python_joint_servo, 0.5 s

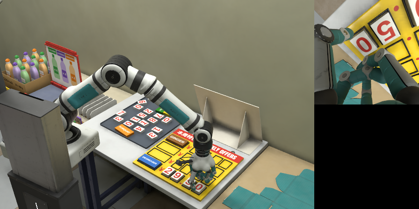R joints 72 44 88 -2 50 -61, 237 -573 52, -3 1 -100, 98 -17 -3, 52, tips 0 -49 147, -14 4 118, 16 21 147, -15 21 147, 20 7 91. Torso joints 666. Base. Camera -871 -1069 1173, 72 45 -52, 51 -86 -4
arm.servo_j([1.261, 0.762, 1.528, -0.030, 0.865, -1.068])
arm.gripper.move(0.052)
arm.move_thumb(0.000, -0.049, 0.147)
arm.move_index(-0.014, 0.004, 0.118)
arm.move_middle(0.016, 0.021, 0.147)
arm.move_ring(-0.015, 0.021, 0.147)
arm.move_little(0.020, 0.007, 0.091)
torso.move(0.666)
base.move(0.000, 0.000, 0.000)

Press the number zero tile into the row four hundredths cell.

arm.servo_j([1.292, 0.793, 1.558, -0.072, 0.822, -1.069])
arm.move_thumb(0.000, -0.050, 0.147)
arm.move_index(-0.017, 0.006, 0.113)
arm.move_middle(0.015, 0.021, 0.147)
arm.move_ring(-0.016, 0.021, 0.147)
arm.move_little(0.020, 0.007, 0.093)
